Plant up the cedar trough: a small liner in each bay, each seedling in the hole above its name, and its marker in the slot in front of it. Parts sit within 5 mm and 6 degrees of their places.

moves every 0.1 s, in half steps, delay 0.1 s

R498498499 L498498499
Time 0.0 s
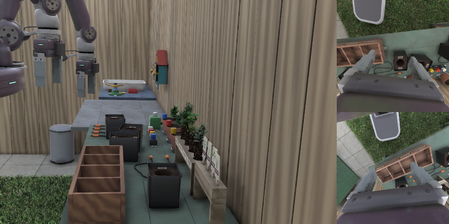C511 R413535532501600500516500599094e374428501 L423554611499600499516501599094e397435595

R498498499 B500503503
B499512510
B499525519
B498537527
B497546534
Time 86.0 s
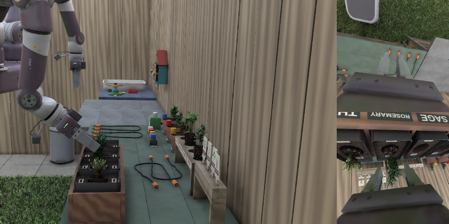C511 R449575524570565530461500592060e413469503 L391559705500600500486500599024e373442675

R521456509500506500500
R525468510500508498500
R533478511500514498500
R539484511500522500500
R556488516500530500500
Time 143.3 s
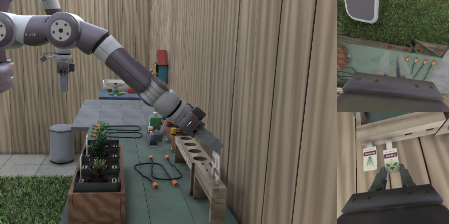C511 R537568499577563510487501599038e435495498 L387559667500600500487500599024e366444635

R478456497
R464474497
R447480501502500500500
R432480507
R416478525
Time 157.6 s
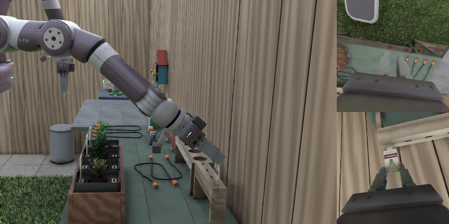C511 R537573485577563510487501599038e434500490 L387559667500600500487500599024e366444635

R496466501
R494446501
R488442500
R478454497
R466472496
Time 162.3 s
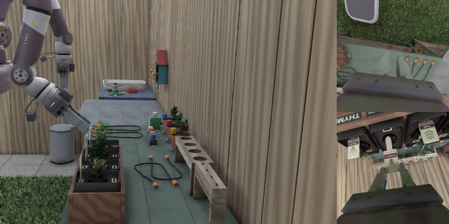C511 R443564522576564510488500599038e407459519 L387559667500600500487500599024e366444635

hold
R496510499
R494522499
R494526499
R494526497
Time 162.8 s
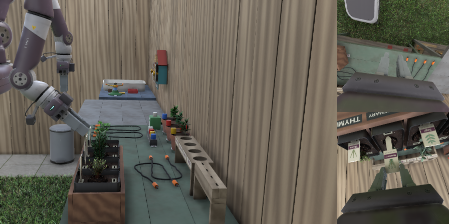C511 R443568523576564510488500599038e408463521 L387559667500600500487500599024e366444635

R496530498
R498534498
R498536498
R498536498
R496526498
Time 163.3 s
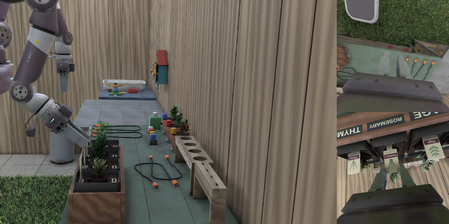C511 R443577523576564510488500599038e412471522 L387559667500600500487500599024e366444635

R496514498
hold
Re488500498
hold
hold
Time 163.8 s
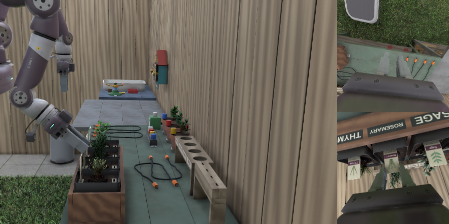C511 R443580523576564510488500599038e413475522 L387559667500600500487500599024e366444635

R498500498500500500509
hold
hold
hold
hold
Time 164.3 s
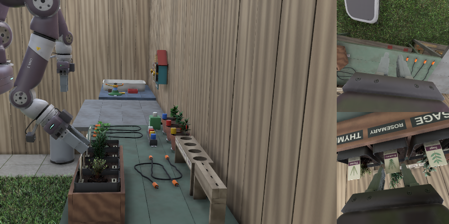C511 R443580522576564509488500599047e412475522 L387559667500600500487500599024e366444635

hold
R494484497
R490466497
R488444496
R490426497500500500540
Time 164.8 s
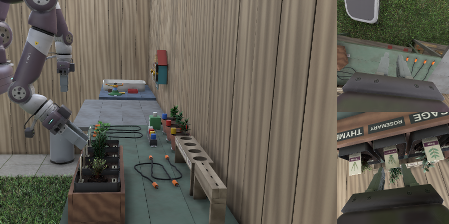C511 R442575522576565509488500599047e411472522 L387559667500600500487500599024e366444635

R494412497500500500540
R497404492500500500539
R501406474
R506418450
R512442425
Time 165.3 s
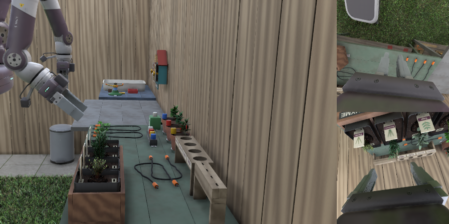C511 R441549517576565510488500599094e395443511 L387559667500600500487500599024e366444635

R514466407
R515482397
R515490397
R513494403
R509494412
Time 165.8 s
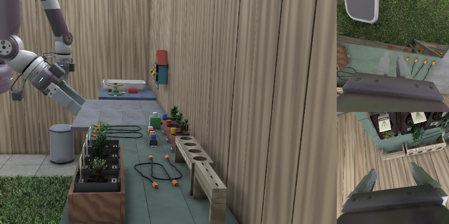C511 R445544492576565510487499599094e391439489 L387559667500600500487500599024e366444635

R507494432
R504496454
R503496474
R502498486
hold
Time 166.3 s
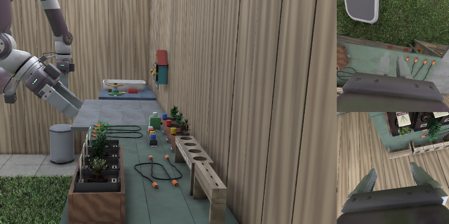C511 R446543480576564510487499599094e389439482 L387559667500600500487500599024e366444635

hold
hold
hold
hold
hold
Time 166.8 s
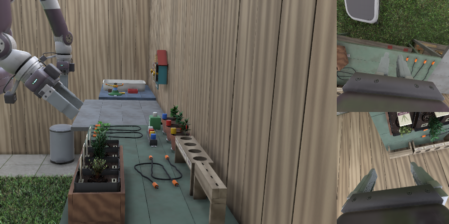C511 R446543480576564510488500599094e389439482 L387559667500600500487500599024e366444635

hold
hold
hold
hold
hold
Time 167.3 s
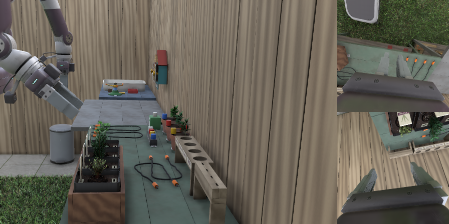C511 R446543480576564510488500599094e389439482 L387559667500600500487500599024e366444635

done
